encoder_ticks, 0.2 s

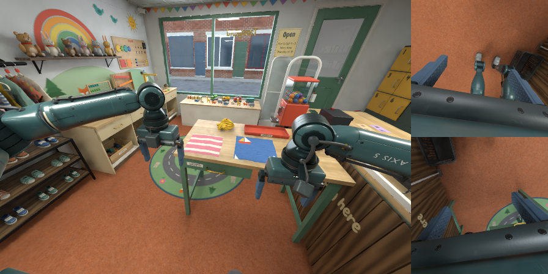R joints 92 43 -83 117 -85 96 -106, 388 -145 1048, 0 0 -100, 0 100 0, 110. L joints 102 50 -90 106 100 -97 57, 437 216 1088, 0 0 -100, 0 -100 0, 110. Torso joints 436. Base. Head 10 31. Camera 115 17 1387, 84 15 -52, 18 -98 0
3089,2540,1101,3379,1076,3145,843,110,3209,2618,1026,3256,3188,946,2695,110,436,0,0,2048,2166,2403

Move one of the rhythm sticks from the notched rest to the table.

3090,2540,1102,3381,1077,3146,845,110,3210,2619,1026,3258,3188,946,2695,110,436,16,-6,2047,2166,2403
